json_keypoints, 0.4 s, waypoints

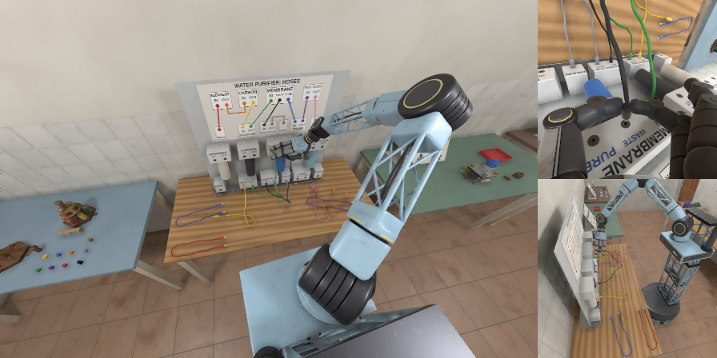R 743 -133 1151, 24 53 -81, 4 83 56, 6, tips 0 -17 156, 30 94 176, 0 13 158, -30 95 176. Base. Head -16 50. Camera 16 182 1891, 62 -18 -77, -28 -96 0
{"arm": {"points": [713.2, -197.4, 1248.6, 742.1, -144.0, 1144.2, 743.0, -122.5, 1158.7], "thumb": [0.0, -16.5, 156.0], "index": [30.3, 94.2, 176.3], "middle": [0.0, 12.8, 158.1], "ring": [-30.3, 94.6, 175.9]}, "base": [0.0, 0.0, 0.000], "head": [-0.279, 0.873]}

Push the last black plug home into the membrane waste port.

{"arm": {"points": [712.2, -196.2, 1247.6, 741.6, -140.3, 1145.0, 742.3, -123.7, 1156.2], "thumb": [0.0, -1.9, 148.4], "index": [30.3, 94.1, 176.4], "middle": [0.0, -12.2, 142.3]}}
